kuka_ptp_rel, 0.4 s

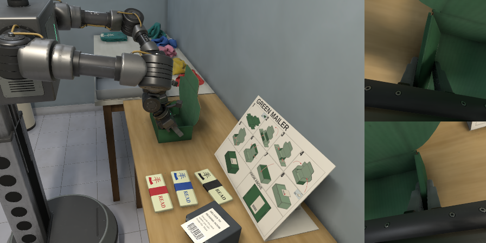R joints 85 11 -121 97 -55 -45 -6, 587 -101 843, 59 0 -80, -1 -100 -1, 9. L joints 86 11 -119 86 -57 -18 -15, 575 114 824, 28 2 -96, -1 -100 -2, 30. Torso joints 774. Base. Camera 297 -1086 1529, 25 82 -52, 96 -26 5

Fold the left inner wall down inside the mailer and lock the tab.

R: PTP_REL {A1 0.01, A2 0.08, A3 -0.02, A4 0.13, A5 0.01, A6 -0.07, A7 0.03}
R: GRIP(0.3)
L: PTP_REL {A1 0.14, A2 0.96, A3 -0.09, A4 0.69, A5 0.02, A6 -0.25, A7 -0.13}
L: GRIP(0.3)
